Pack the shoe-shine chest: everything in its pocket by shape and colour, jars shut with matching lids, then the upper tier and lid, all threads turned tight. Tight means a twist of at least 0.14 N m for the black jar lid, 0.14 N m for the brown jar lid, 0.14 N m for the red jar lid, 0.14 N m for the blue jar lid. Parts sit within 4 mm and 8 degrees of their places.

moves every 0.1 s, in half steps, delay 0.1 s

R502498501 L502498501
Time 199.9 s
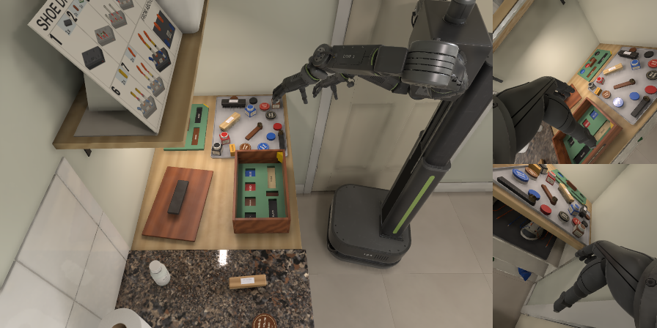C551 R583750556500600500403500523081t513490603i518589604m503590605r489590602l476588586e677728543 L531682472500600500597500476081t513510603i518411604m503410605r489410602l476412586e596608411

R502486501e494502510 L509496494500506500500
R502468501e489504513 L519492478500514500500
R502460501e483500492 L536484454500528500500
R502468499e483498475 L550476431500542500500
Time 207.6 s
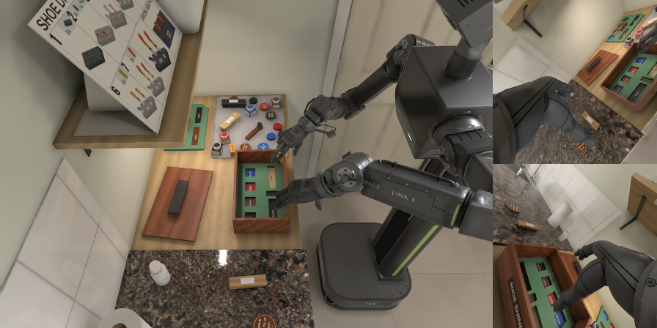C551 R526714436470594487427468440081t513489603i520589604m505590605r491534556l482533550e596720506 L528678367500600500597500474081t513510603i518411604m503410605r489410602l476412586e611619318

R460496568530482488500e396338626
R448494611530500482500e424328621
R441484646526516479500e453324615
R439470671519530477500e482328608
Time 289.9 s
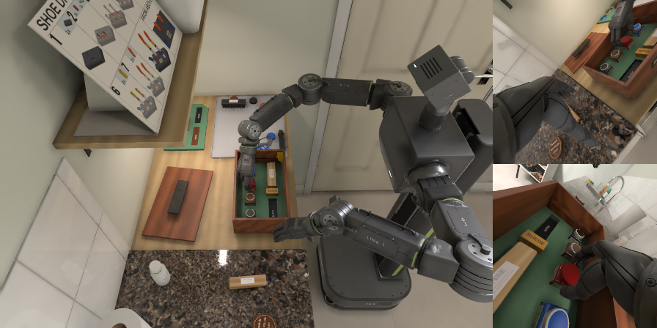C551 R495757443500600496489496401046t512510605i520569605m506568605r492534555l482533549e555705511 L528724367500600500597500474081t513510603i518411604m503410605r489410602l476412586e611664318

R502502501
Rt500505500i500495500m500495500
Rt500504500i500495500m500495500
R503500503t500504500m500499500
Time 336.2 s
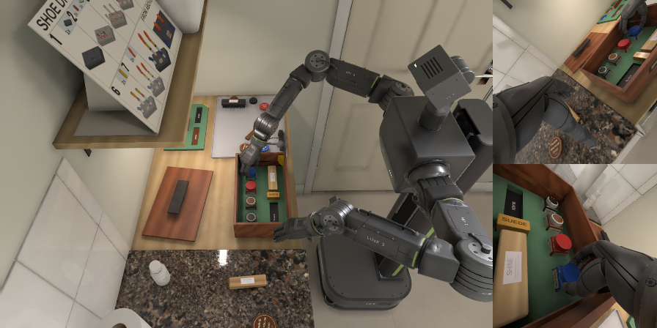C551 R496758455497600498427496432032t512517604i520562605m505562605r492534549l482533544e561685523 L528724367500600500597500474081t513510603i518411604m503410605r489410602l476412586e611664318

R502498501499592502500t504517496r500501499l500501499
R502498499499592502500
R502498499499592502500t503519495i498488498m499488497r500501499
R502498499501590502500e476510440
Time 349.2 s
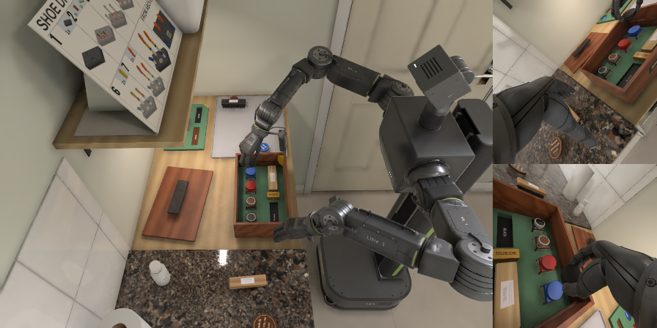C551 R497739448498600497428496430033t512516604i520561605m505563605r492534548l482534544e562683526 L528724367500600500597500474081t513510603i518411604m503410605r489410602l476412586e611663319

R500498339499462502500e456524371
R500500341499464502500e462536363
R499506345497464503500e475544362
R501518359497468503500
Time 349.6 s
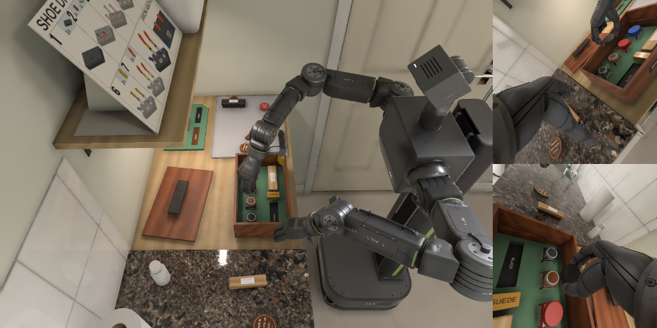C551 R496739421498600497445496417033t512516604i520561605m505563605r492534548l482534544e554687505 L528724367500600500597500474081t513510603i518411604m503410605r489410602l476412586e611663319

R500544397497476503500t504518496r500501499l500501499
R502566437499486502500
R502572475
R500564494
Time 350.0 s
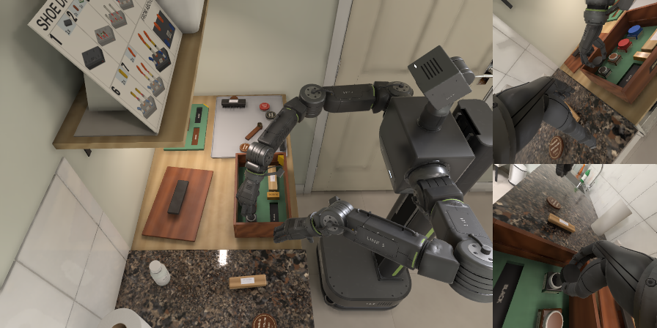C551 R496747404498600496457495410033t513516604i520561605m505562605r492535547l482535543e552696486 L528724367500600500597500474081t513510603i518411604m503410605r489410602l476412586e611663319

R501542502
R502520501500500500500t501518496m500493499r499501500
hold
hold
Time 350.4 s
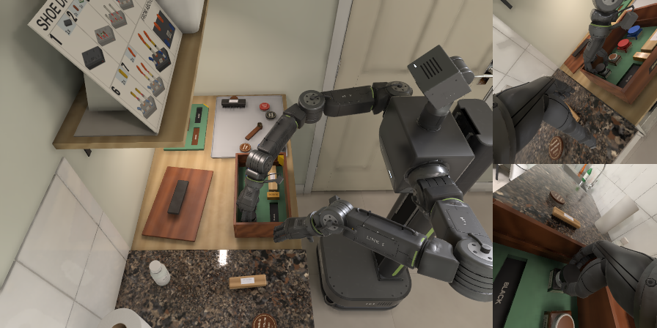C551 R496754403498600495457495410033t514516604i520561605m505562605r492536547l482535543e553701484 L528724367500600500597500474081t513510603i518411604m503410605r489410602l476412586e611663319

R503498503
hold
hold
hold
R503498505t500518496m500493498
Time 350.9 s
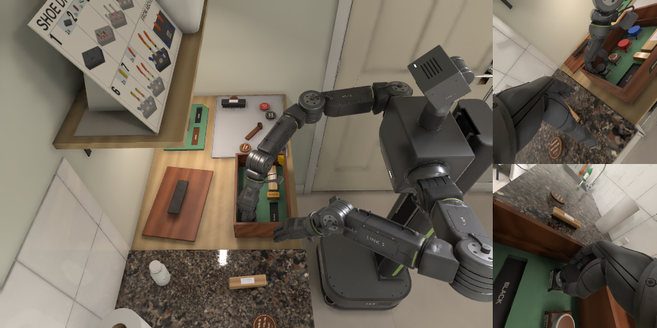C551 R496754403498600496457495410033t513516604i520561605m505562605r491536547l482535543e553701484 L528724367500600500597500474081t513510603i518411604m503410605r489410602l476412586e611663319

R504498507
hold
hold
hold
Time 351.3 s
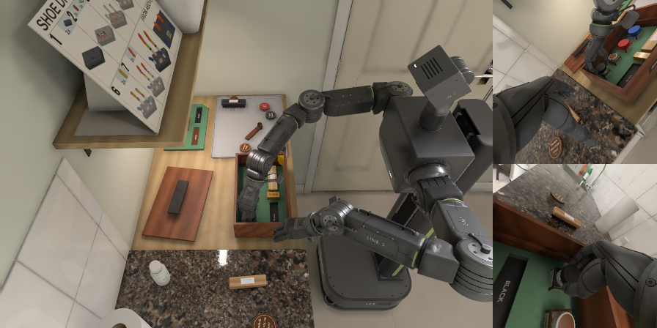C551 R496754404498600496457495410033t512516604i520561605m505562605r491536547l482535543e552701484 L528724367500600500597500474081t513510603i518411604m503410605r489410602l476412586e611663319

hold
R504506501
R504512501499500498500
R506516500
R504516501
R504510501500514500500e499492496
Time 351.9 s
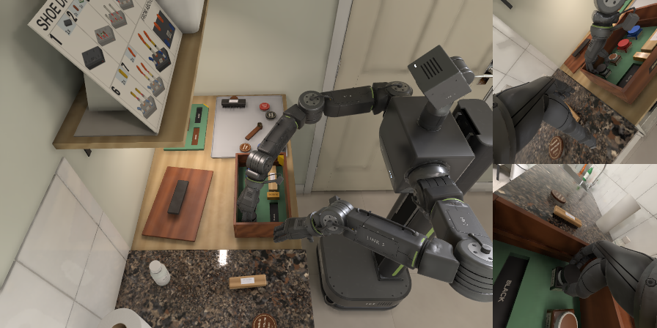C551 R496755404499600495457495410033t512516604i520561605m505562605r491536547l482535543e553702484 L528724367500600500597500474081t513510603i518411604m503410605r489410602l476412586e611663319

R502504501500532500500e500468500
R502500501498556501500
R502500501498574501500e503440487
R502500501500586500500t504518497e504460476
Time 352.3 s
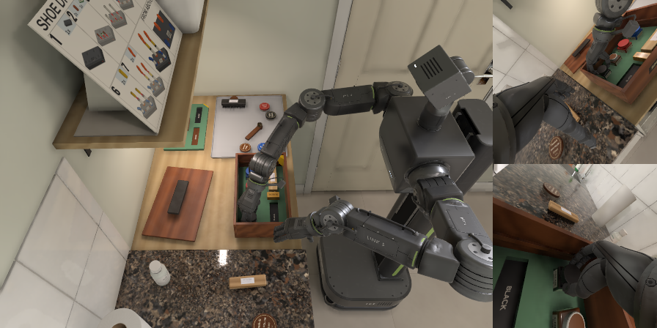C551 R496757403498600496444495417033t511516604i520561605m505563605r491536547l482535543e552698484 L528724367500600500597500474081t513510603i518411604m503410605r489410602l476412586e611663319

R502500499500592500500e505494472
R500500500500594500500e503528462
R500500500499596502500t504516497e506548453 Le498506499
R500500500499596502500t503515497i499491498m499493498e512556441
